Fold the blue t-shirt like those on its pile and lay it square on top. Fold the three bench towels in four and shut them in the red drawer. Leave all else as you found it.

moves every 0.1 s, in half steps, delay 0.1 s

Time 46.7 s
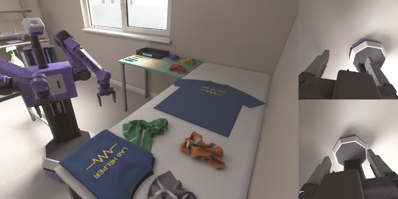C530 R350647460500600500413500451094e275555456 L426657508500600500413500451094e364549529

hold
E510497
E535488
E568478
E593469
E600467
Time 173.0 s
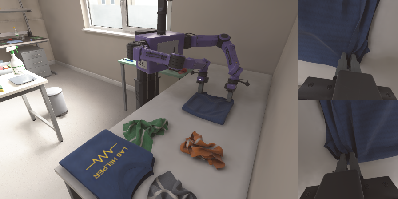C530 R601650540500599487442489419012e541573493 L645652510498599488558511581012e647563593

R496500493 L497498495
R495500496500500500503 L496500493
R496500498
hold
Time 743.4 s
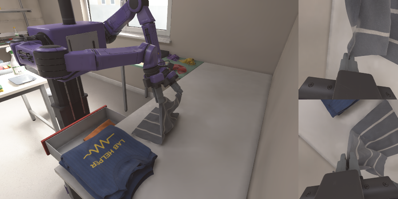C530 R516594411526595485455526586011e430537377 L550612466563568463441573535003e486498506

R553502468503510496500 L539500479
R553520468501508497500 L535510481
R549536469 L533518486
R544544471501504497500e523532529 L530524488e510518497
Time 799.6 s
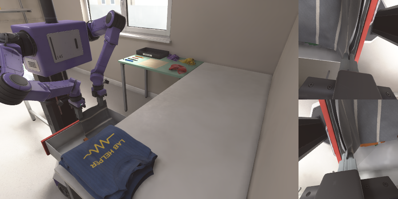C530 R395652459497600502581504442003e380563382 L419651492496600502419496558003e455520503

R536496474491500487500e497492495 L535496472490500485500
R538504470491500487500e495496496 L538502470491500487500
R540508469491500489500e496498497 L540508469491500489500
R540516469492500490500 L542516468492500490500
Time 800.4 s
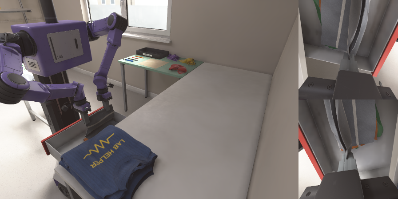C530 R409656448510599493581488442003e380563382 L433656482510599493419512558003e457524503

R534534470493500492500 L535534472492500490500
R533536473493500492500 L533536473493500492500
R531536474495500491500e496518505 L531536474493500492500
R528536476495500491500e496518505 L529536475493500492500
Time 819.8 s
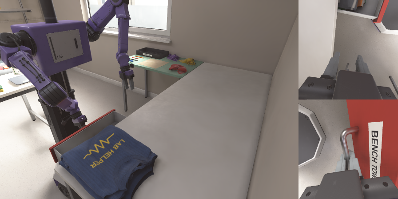C530 R400688459540587471571450450012e395585413 L467629512517598488420521557043e457494540

R561500457496500493500
R561500457496500493500
R559500458
R557500459496502493500
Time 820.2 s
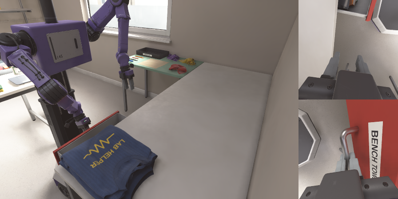C530 R409688452542586470570449450012e397581411 L467629512517598488420521557043e457494540

R557500459
R557500459496502493500
R557500459e503486489
R556500460496500493500
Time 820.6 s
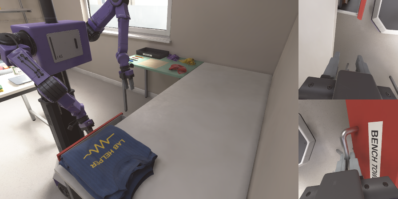C530 R416688447543585469569447451012e399578410 L467629512517598488420521557043e457494540

R557500462
R555500463494502494500
R555500463
R553500464
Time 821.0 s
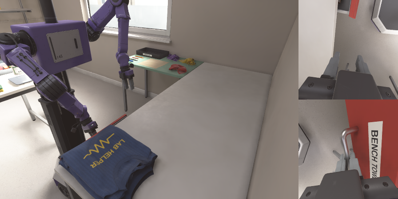C530 R422688443544584468568445452012e400576409 L467629512517598488420521557043e457494540

R550500466497502495500
R545500470
R538500474497500495500
R532500480497500495500
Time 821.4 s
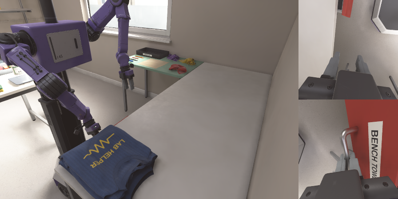C530 R428688439545583468568445452012e401574408 L467629512517598488420521557043e457494540

R524500485
hold
R518500490
hold
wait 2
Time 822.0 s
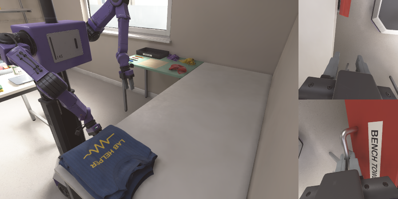C530 R429688438546583467568444452012e401573408 L467629512517598488420521557043e457494540

R518500490
R519500489
R522500486
R525500484
R529500482
R531500481
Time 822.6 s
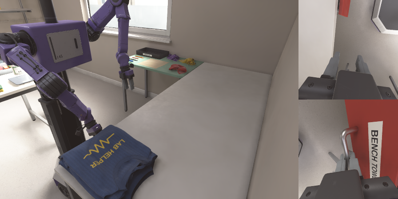C530 R431688437546583467568444452012e401573408 L467629512517598488420521557043e457494540

R531500481
R531500481
R529500482
R527500483
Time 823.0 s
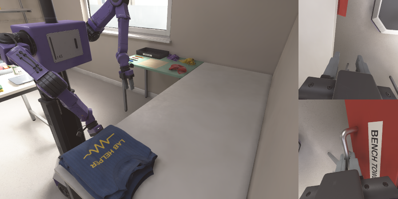C530 R433688435546583467568444452012e401572408 L467629512517598488420521557043e457494540

R525500484
hold
R519500489
Re495504496
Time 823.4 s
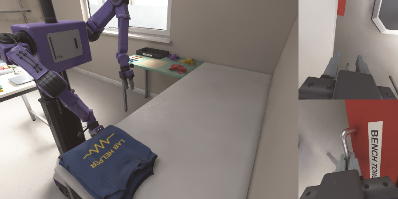C530 R435688434546583467568444452012e402571408 L467629512517598488420521557043e457494540

hold
hold
hold
R516500491
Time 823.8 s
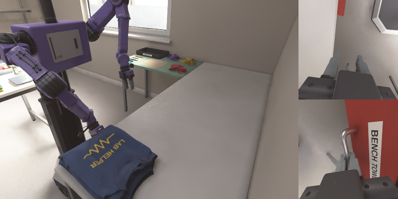C530 R435688434546583467568444452012e401572407 L467629512517598488420521557043e457494540

R518500490
R519500489
R521500488
hold
R521500488
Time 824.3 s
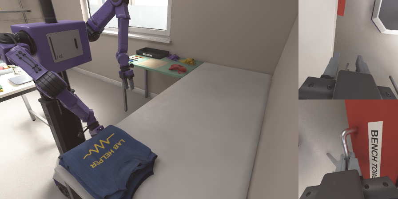C530 R435688434546583467568444452012e401572407 L467629512517598488420521557043e457494540

R523500487
R524500485
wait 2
R523500487
R521500488
R516500491
R511500494
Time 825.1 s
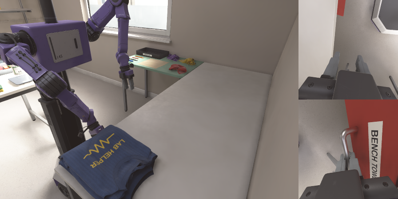C530 R435688434546583468568444452012e401572407 L467629512517598488420521557043e457494540

R506500499
R501500502498500496510
R501498502
R499498503499500498514
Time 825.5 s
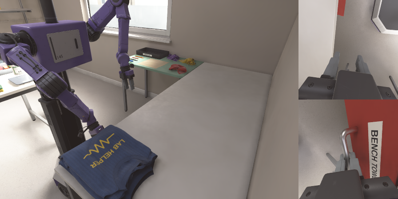C530 R435688434547582467567443453022e401572407 L468629512517598488420521557043e457494540

hold
R497496504500500500503
R492486507
R485474510
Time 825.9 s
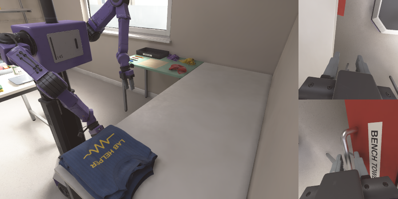C530 R435687434547582467567443453030e401572407 L468629512517598488420521557043e457494540

R478464514
R477460517
R477460517
R480464513
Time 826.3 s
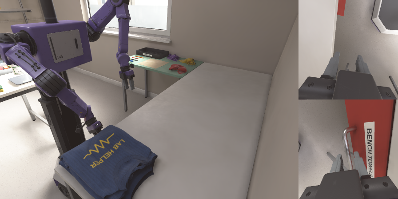C530 R431680437547582467567443453030e402568405 L468629512517598488420521557043e457494540

R485472510
R489480509
hold
hold
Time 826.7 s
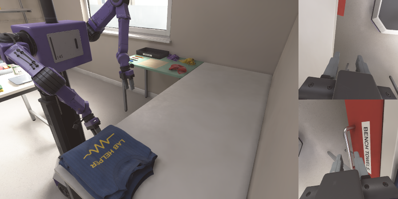C530 R428676439547582467567443453030e402566404 L468629512517598488420521557043e457494540

hold
R491496500501500502503
R480490502502500504506
R467482502503500505500e489492481
R456476504506502506503
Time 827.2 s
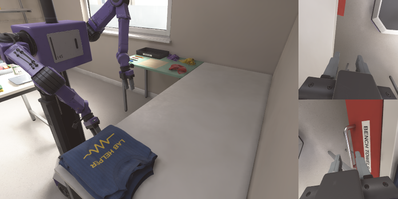C530 R426675439546583468568444452036e401565402 L468629512517598488420521557043e457494540

R446468505507502508500
R437464505508500510504 L500500500
R432462505507500512500
R430464506507500512503
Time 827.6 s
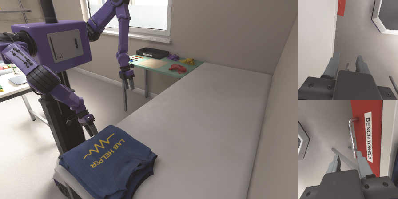C530 R416669440541586471570449450043e399561397 L468629512517598488420521557043e457494540

R432464505509500511500
R432464505509500511500
R437464505508500510500
R446468505506500511504
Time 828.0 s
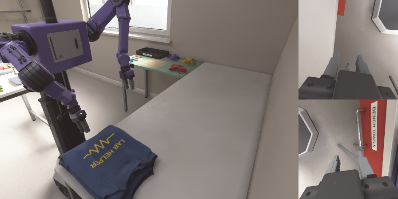C530 R404663441535590475574457447046e396556393 L468629512517598488420521557043e457494540

R456476504505500509500
R470484503
R483492502
R494496501
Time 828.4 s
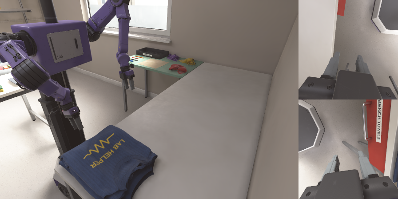C530 R397659441531592478575462446050e395554391 L468629512517598488420521557043e457494540

hold
hold
hold
hold
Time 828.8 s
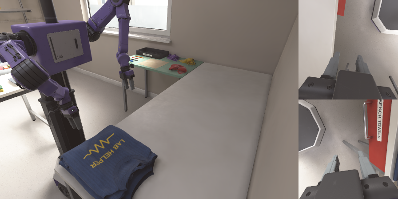C530 R396658441531593478575462446050e395554391 L468629512517598488420521557043e457494540

hold
hold
hold
hold
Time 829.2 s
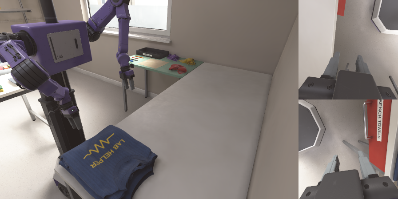C530 R396658441531593478575462446050e395554391 L468629512517598488420521557043e457494540

hold
hold
hold
hold
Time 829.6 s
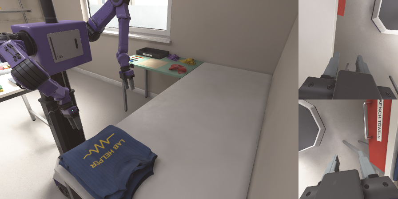C530 R396658441531593478575462446050e395554391 L468629512517598488420521557043e457494540

done
